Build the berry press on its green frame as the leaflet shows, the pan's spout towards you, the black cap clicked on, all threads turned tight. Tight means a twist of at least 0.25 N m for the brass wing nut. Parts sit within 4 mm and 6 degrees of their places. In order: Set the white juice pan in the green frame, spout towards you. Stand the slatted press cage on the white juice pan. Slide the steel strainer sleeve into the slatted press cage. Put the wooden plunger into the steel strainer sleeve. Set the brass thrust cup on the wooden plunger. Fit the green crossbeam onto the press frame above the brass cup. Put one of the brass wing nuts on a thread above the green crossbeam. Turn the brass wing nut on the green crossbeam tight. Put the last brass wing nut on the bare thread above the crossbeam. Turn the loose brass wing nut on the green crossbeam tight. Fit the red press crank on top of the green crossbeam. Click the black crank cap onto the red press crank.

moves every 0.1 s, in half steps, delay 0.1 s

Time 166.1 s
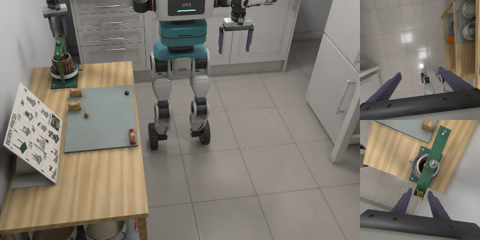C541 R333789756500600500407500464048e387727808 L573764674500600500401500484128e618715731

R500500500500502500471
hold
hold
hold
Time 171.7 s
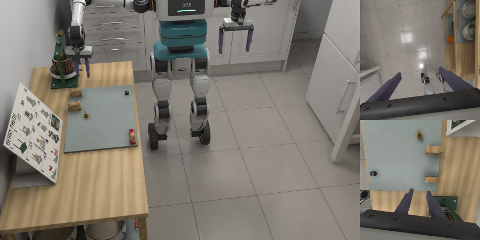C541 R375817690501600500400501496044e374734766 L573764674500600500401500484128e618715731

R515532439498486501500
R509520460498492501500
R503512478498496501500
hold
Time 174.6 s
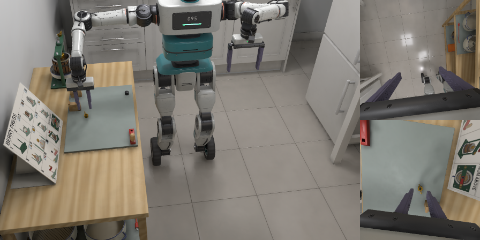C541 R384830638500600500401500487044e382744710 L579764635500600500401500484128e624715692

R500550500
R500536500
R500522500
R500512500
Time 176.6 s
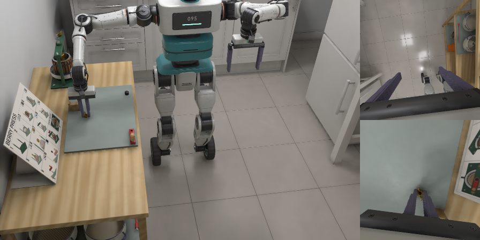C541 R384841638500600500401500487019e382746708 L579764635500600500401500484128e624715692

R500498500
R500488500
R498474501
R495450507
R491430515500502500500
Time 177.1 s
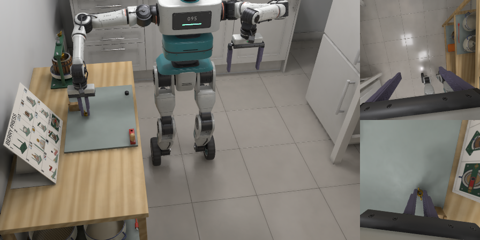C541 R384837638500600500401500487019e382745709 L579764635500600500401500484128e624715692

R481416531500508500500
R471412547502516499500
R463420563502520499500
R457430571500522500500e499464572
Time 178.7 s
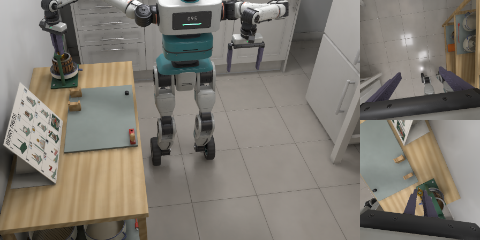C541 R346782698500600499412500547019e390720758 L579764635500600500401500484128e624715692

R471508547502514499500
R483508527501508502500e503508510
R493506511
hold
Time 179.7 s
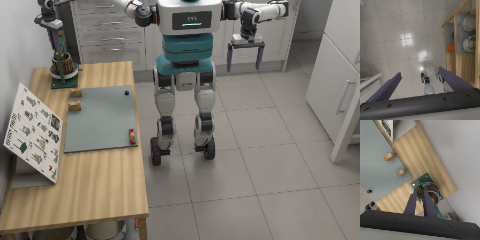C541 R340784707500600500416500555019e391721762 L579764635500600500401500484128e624715692

R499512498
R500512500
R500512500
R500510500
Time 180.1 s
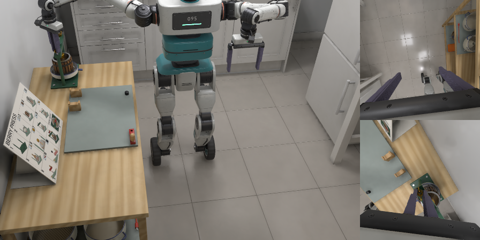C541 R340786707500600500416500555019e391722762 L579764635500600500401500484128e624715692

R502508499
hold
R500502500
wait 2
R500502500500526500500
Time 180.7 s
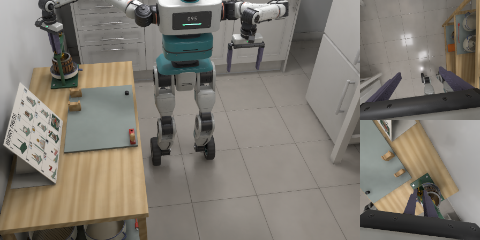C541 R340788707500600500416500555019e391722762 L579764635500600500401500484128e624715692

R500502500500554500500
R500502500500578500500
R500502500500594500500e502492499
R500502500500600500500
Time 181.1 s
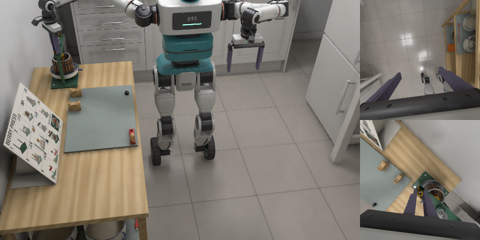C541 R340788707500600500441500581019e392720762 L579764635500600500401500484128e624715692

R500502500500600500500
R498502501500602500500
R498502501500602500500
R498502501500602500500e503484495
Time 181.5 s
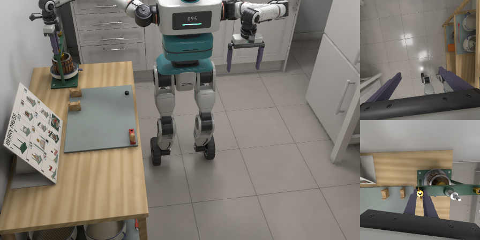C541 R340788707500600499513500599019e392717761 L579764635500600500401500484128e624715692

R498502501500602500500
R498502501500602500500
R500502503500602500500e505478491
R500502503500602500500
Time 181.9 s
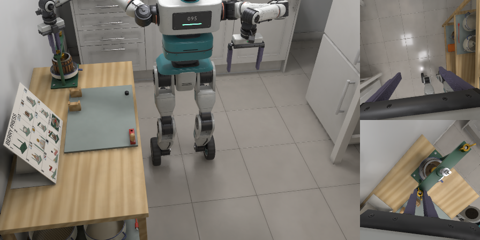C541 R340788707500600499578501563019e394712760 L579764635500600500401500484128e624715692

R500502503502602499500
R500502503502600499500e504478486
R500502503502598499536
R501502504502584499500
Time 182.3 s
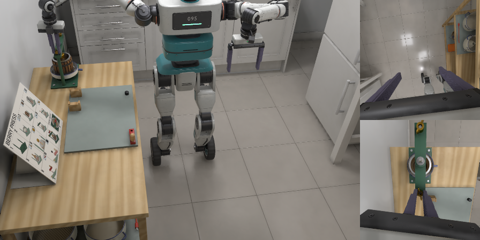C541 R340788707500600500600500491019e395707757 L579764635500600500401500484128e624715692

R501502504502566499500
R502502503502538499500
R501500502500508500500
R499498498500476500500e496514508
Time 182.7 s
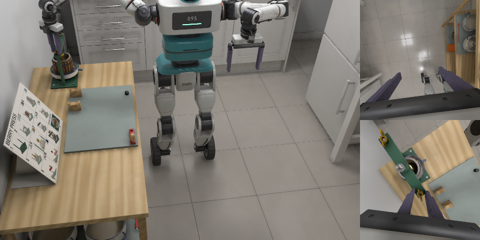C541 R340788707500600500584500445046e396703755 L579764635500600500401500484128e624715692

R499498498500448500500
R500500500500422500500
R500500500500406500500
R502500499500400500500
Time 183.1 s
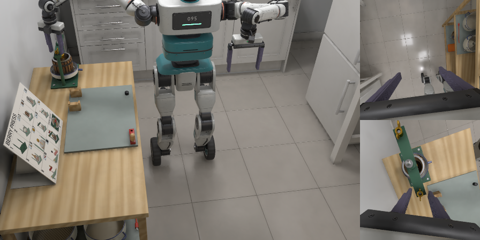C541 R340788707500600500597500478055e395706757 L579764635500600500401500484128e624715692

R500500500500400500500e493526513
R500500500500400500500
R500500500500398500500
R500500500501398502500e493526511
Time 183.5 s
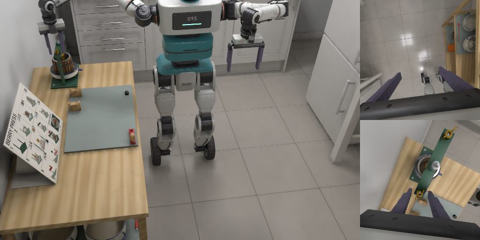C541 R340788707500600500586500551055e394711759 L579764635500600500401500484128e624715692

R500500500500400500500
R500500500500400500500
R500500500500398500500
R502500499500398500500
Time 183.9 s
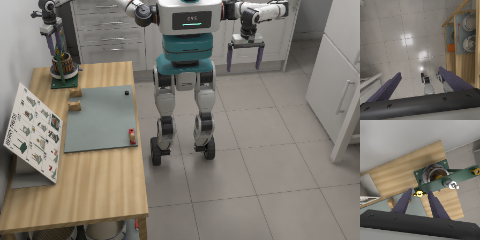C541 R340788707500600500518500598055e392717761 L579764635500600500401500484128e624715692

R500500500500400500500e495524507
R500500500500400500500
R498500501500402500500
R500500500500416500500
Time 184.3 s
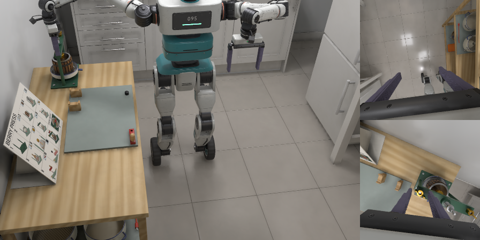C541 R340788707500600500445500583055e391721762 L579764635500600500401500484128e624715692

R500500500500434500500
R500502500500462500500
hold
R500500500
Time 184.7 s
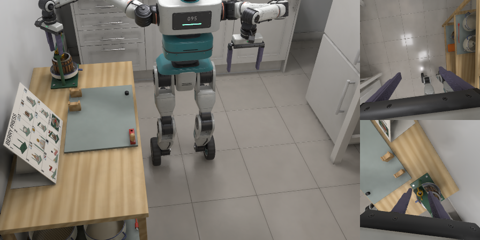C541 R340788707500600500416500555055e391722763 L579764635500600500401500484128e624715692

R500500500500502500460
R500500500500500500460
R500500500500500500460
hold
R500500500500500500475
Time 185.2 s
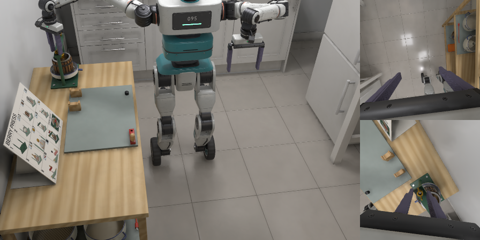C541 R340788707500600500416500555033e391722763 L579764635500600500401500484128e624715692

hold
hold
hold
hold
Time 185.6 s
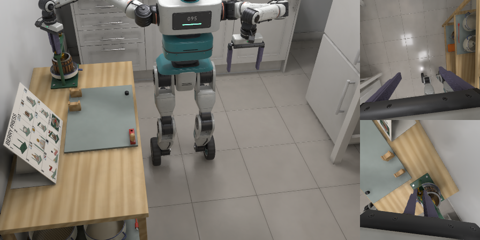C541 R340788707500600500416500555019e391722762 L579764635500600500401500484128e624715692

hold
R500500500500526500500e500500500
R500500500500554500500
R500500500500578500500
R500500500500594500500e503486498
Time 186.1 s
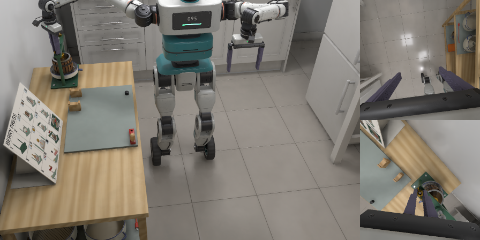C541 R340788707500600500434500575019e391721762 L579764635500600500401500484128e624715692

R500500500500600500500
R500500500500600500500
R498500501500600500500e503488498
R498500501500602500500
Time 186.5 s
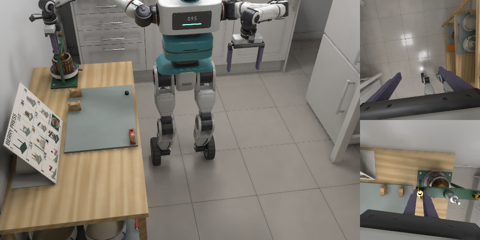C541 R340788707500600500503500600019e392717762 L579764635500600500401500484128e624715692

R498500501500602500500
R498500501500602500500
R498500501500602500500e505480493
R500500503500602500500
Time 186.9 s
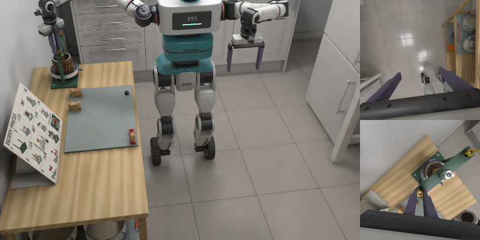C541 R340788707500600499572500570019e393714760 L579764635500600500401500484128e624715692

R500500503500602500500
R500500503502602499500e506478488
R500500503502602499500
R500500503502598499536
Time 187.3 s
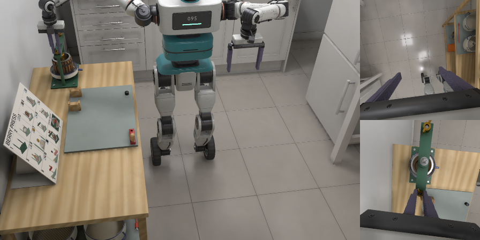C541 R340788707500600499600500500019e394709758 L579764635500600500401500484128e624715692

R500500503502584499500
R501500502502566499500e505486491
R501500502500536500500
R502500503500508500500
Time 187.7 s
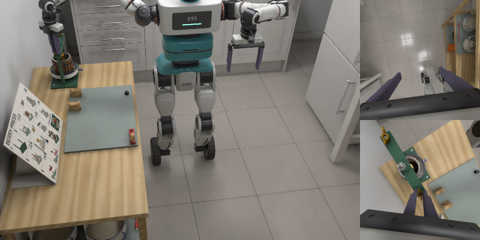C541 R340788707500600500584500447019e396704755 L579764635500600500401500484128e624715692

R502500503502476499500
R501500502502448499500
R499500498500424500500
R499500498500406500500e493526516
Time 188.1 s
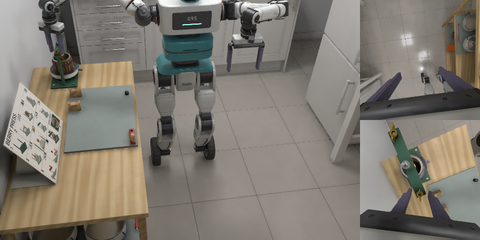C541 R340788707500600500595500469055e395705756 L579764635500600500401500484128e624715692

R502500499500400500500
R500500500500400500500
R500500500500398500500e494526512
R499500498500398500500
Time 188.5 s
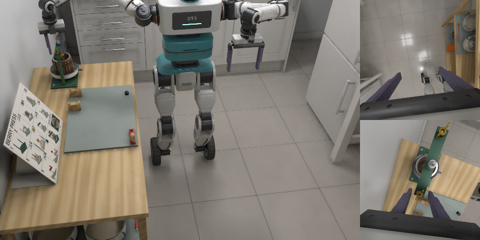C541 R340788707500600500591500542055e394710759 L579764635500600500401500484128e624715692

R500500500500400500500
R500500500500400500500
R500500500500398500500e495524509
R500500500500398500500
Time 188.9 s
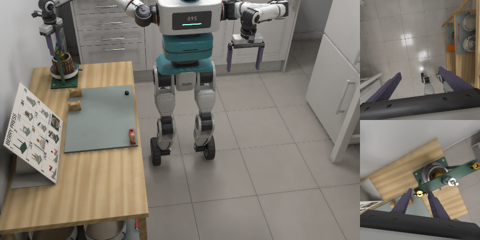C541 R340788707500600500527500596055e392716761 L579764635500600500401500484128e624715692

R500502500500398500500
R500500500500400500500
R500500500500400500500e497520505
R500500500500402500500
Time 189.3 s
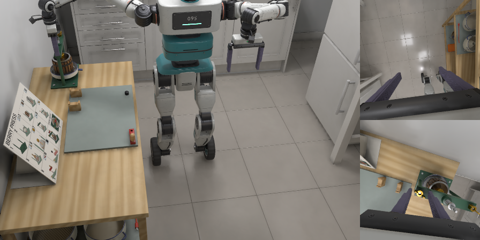C541 R340788707500600500461500592055e392719762 L579764635500600500401500484128e624715692

R500500500500416500500
R500500500500434500500
R500500500500462500500
hold
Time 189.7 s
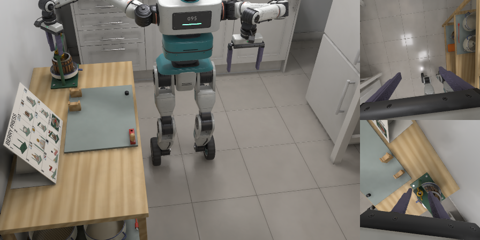C541 R340788707500600500417500555055e391722762 L579764635500600500401500484128e624715692

hold
R500500500500502500460
R500500500500500500460
R500500500500500500460
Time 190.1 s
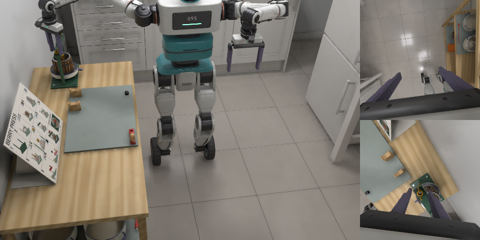C541 R340788707500600500417500555055e391722762 L579764635500600500401500484128e624715692

R500500500500500500460
hold
hold
hold
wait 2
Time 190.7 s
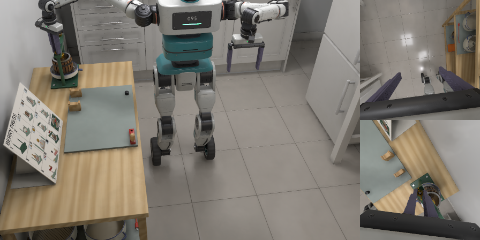C541 R340788707500600500416500555019e391722762 L579764635500600500401500484128e624715692

hold
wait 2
R500500500500526500500e501502502
R500500500500554500500
R500500500500578500500
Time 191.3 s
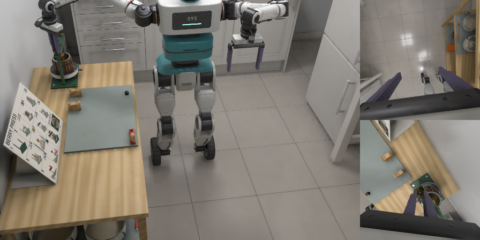C541 R340788707500600500425500566019e391722762 L579764635500600500401500484128e624715692

R500500500500594500500
R500500500500600500500e504488499
R500500500500600500500
R498500501500602500500
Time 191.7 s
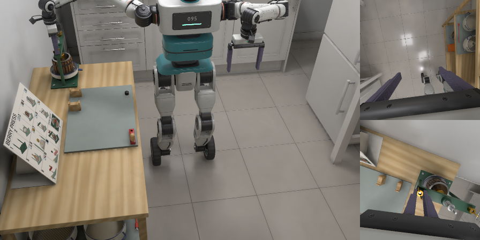C541 R340788707500600500484500599019e392718762 L579764635500600500401500484128e624715692

R498500501500602500500e505482496
R498500501500602500500
R498500501500602500500
R498500501501602502500e505480493
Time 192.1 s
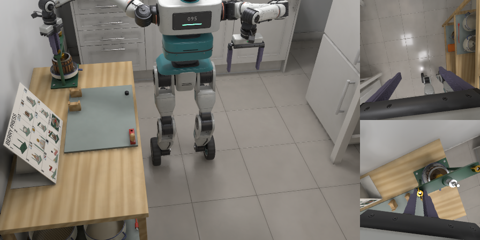C541 R340788707500600499549500587019e393715761 L579764635500600500401500484128e624715692

R500500503501602502500
R500500503500600500500
R500500503500600500500
R500500503502602499500e506478488
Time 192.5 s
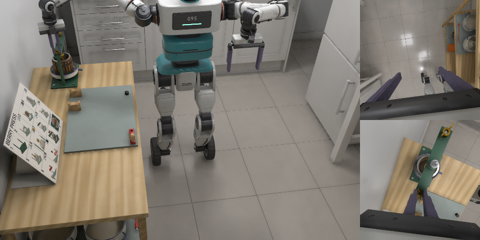C541 R340788707500600499596500529019e394710759 L579764635500600500401500484128e624715692

R500500503502600499536
R500500503502584499500
R502500503502566499500
R502500503500538500500
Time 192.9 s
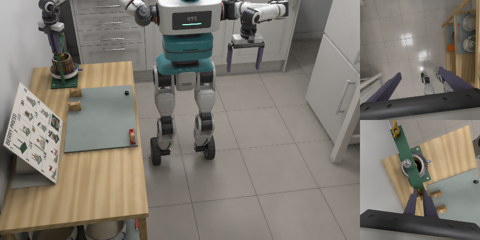C541 R340788707500600500591500460019e395705756 L579764635500600500401500484128e624715692

R501500502500508500500
R500500500500476500500e497512505
R499500498500448500500
R500500500500422500500
